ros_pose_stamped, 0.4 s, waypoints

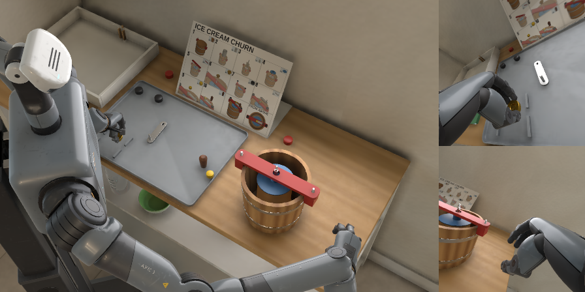R 693 -236 243, 5 49 -87, 68 62 38, 39, tips 17 19 124, 26 75 125, 6 75 124, -13 40 67. L 159 415 85, 0 0 -100, -39 -92 0, 22, tips 17 -28 123, 25 -65 125, 6 -68 124, -13 -41 57. Base. Camera 260 -834 1572, 13 59 -79, 97 -23 -2
right_pose: {position: {x: 0.6933, y: -0.2359, z: 0.2429}, orientation: {x: -0.362, y: -0.897, z: -0.242, w: 0.072}}
right_gripper: {position: 0.0391}
right_thumb: {thumb_x: 0.0170, thumb_y: 0.0191, thumb_z: 0.1237}
right_index: {index_x: 0.0261, index_y: 0.0746, index_z: 0.1246}
right_middle: {middle_x: 0.0056, middle_y: 0.0748, middle_z: 0.1243}
right_ring: {ring_x: -0.0131, ring_y: 0.0404, ring_z: 0.0669}
left_pose: {position: {x: 0.1595, y: 0.4148, z: 0.0847}, orientation: {x: 0.980, y: -0.199, z: 0.000, w: 0.001}}
left_gripper: {position: 0.0223}
left_thumb: {thumb_x: 0.0167, thumb_y: -0.0277, thumb_z: 0.1233}
left_index: {index_x: 0.0252, index_y: -0.0652, index_z: 0.1248}
left_middle: {middle_x: 0.0056, middle_y: -0.0677, middle_z: 0.1244}
left_ring: {ring_x: -0.0134, ring_y: -0.0413, ring_z: 0.0573}
base: {forward: 0.0000, left: 0.0000, turn_left: 0.000}

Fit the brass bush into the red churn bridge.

right_pose: {position: {x: 0.6943, y: -0.2352, z: 0.2420}, orientation: {x: -0.362, y: -0.897, z: -0.242, w: 0.072}}
right_gripper: {position: 0.0393}
right_thumb: {thumb_x: 0.0171, thumb_y: 0.0189, thumb_z: 0.1237}
right_index: {index_x: 0.0260, index_y: 0.0747, index_z: 0.1246}
right_middle: {middle_x: 0.0056, middle_y: 0.0749, middle_z: 0.1243}
right_ring: {ring_x: -0.0131, ring_y: 0.0404, ring_z: 0.0674}
left_pose: {position: {x: 0.2544, y: 0.3818, z: 0.1447}, orientation: {x: 0.936, y: -0.352, z: -0.001, w: 0.001}}
left_gripper: {position: 0.0076}
left_thumb: {thumb_x: 0.0188, thumb_y: -0.0465, thumb_z: 0.1178}
left_index: {index_x: 0.0242, index_y: -0.0549, index_z: 0.1217}
left_middle: {middle_x: 0.0056, middle_y: -0.0591, middle_z: 0.1215}
left_ring: {ring_x: -0.0134, ring_y: -0.0433, ring_z: 0.0562}
base: {forward: -0.0003, left: 0.0000, turn_left: 0.000}
